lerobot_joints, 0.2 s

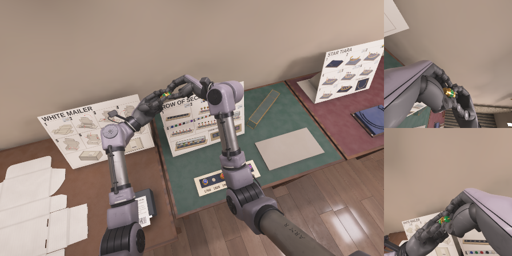R joints 32 -5 96 37 -74 41, 655 -69 383, 8 90 -44, 99 -12 -7, 11, tips 14 34 124, 22 60 125, 5 60 125, -12 43 55, -28 40 51. L joints 31 -10 75 75 -56 52, 659 -45 376, -2 -92 40, -89 19 41, 26, tips 15 -27 124, 22 -67 125, 5 -68 125, -11 -40 65, -27 -38 58. Torso joints 581. Base. Head -17 60. Camera 223 -20 877, 47 -15 -87, -30 -96 0
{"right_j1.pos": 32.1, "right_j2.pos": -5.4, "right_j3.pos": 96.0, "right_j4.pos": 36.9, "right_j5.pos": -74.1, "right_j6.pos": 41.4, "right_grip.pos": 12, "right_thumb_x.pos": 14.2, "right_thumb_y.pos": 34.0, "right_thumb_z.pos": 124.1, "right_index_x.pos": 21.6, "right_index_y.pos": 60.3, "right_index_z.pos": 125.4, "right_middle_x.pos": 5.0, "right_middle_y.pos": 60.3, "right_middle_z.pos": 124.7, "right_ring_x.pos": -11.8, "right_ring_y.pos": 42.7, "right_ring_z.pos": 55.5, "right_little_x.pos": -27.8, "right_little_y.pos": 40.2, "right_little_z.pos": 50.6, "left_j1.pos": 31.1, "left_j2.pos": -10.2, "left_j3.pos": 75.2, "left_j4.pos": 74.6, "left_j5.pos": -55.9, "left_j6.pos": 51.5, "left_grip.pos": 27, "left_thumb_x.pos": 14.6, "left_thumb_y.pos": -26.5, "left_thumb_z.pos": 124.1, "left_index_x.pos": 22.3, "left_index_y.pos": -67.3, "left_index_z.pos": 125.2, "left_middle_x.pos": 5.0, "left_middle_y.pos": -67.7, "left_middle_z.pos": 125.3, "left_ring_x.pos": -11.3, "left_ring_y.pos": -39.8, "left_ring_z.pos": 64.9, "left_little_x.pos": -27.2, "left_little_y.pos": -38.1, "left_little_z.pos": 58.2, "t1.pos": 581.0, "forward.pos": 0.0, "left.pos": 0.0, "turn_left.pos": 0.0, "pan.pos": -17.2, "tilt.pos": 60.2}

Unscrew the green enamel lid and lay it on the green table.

{"right_j1.pos": 36.1, "right_j2.pos": -8.0, "right_j3.pos": 94.1, "right_j4.pos": 27.5, "right_j5.pos": -84.7, "right_j6.pos": 57.2, "right_grip.pos": 0, "right_thumb_x.pos": 16.2, "right_thumb_y.pos": 47.0, "right_thumb_z.pos": 120.1, "right_index_x.pos": 20.6, "right_index_y.pos": 51.4, "right_index_z.pos": 122.2, "right_middle_x.pos": 5.0, "right_middle_y.pos": 54.3, "right_middle_z.pos": 121.7, "right_ring_x.pos": -11.9, "right_ring_y.pos": 42.6, "right_ring_z.pos": 55.5, "right_little_x.pos": -27.4, "right_little_y.pos": 39.7, "right_little_z.pos": 51.1, "left_j1.pos": 29.9, "left_j2.pos": -9.9, "left_j3.pos": 72.8, "left_j4.pos": 85.5, "left_j5.pos": -49.9, "left_j6.pos": 32.5, "left_grip.pos": 27, "left_thumb_x.pos": 14.8, "left_thumb_y.pos": -27.0, "left_thumb_z.pos": 124.2, "left_index_x.pos": 22.1, "left_index_y.pos": -66.8, "left_index_z.pos": 125.2, "left_middle_x.pos": 5.0, "left_middle_y.pos": -67.5, "left_middle_z.pos": 125.4, "left_ring_x.pos": -11.5, "left_ring_y.pos": -39.8, "left_ring_z.pos": 65.4, "left_little_x.pos": -27.4, "left_little_y.pos": -37.8, "left_little_z.pos": 59.5, "t1.pos": 581.0, "forward.pos": 0.0, "left.pos": 0.1, "turn_left.pos": 0.0, "pan.pos": -17.2, "tilt.pos": 60.2}
